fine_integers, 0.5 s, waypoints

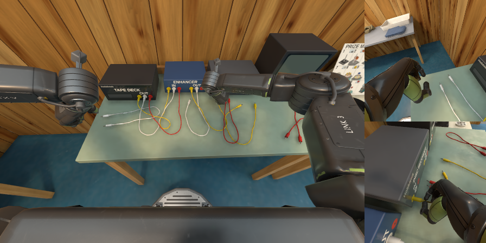R 620 -181 844, 54 17 -82, -8 -96 -25, 0, tips 18 37 106, 19 55 107, 7 45 66, -10 41 60, -22 40 53. L 385 339 979, 39 7 -92, 19 -98 0, 7, tips 17 -31 106, 18 -63 108, 6 -44 74, -10 -40 66, -22 -39 60. Base. Head 0 54. Camera 97 1 1330, 59 0 -81, 0 -100 0
61958,-18070,84354,-27927,2144,-8110,0,1794,3697,10596,1903,5461,10692,664,4456,6552,-964,4120,5977,-2156,4013,5341,38510,33897,97909,-30283,-2859,-6341,698,1743,-3109,10646,1770,-6253,10826,635,-4362,7399,-957,-3992,6632,-2167,-3943,5973,0,0,0,6,9408

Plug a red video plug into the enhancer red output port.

58100,-21196,87904,-29608,2291,-7292,734,1763,3133,10632,1831,6241,10756,664,4368,7352,-965,4032,6556,-2098,3936,5853,38503,33929,97904,-30285,-2861,-6341,689,1735,-3163,10650,1786,-6285,10747,629,-4388,7381,-959,-3984,6632,-2155,-3944,5980,0,0,0,-13,9406
